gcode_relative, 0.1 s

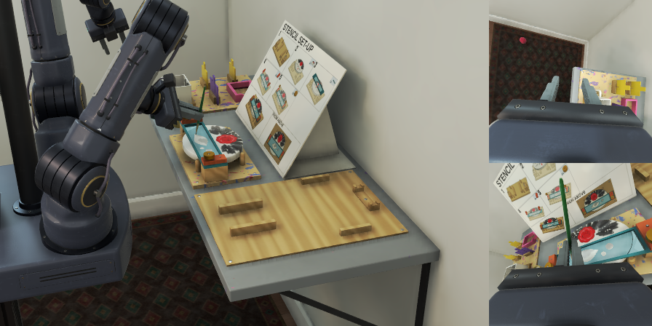R 386 142 120, 85 24 -47, -3 -87 -49, 5. L 248 600 164, 23 49 -84, 96 0 27, 45. Base. Camera 42 -1453 838, 25 85 -47, 96 -29 -1

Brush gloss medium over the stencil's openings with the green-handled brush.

T1 G91 G1 X0.7 Y-2.2 Z0.1 A0.0 B0.0 C0.0 S0.4
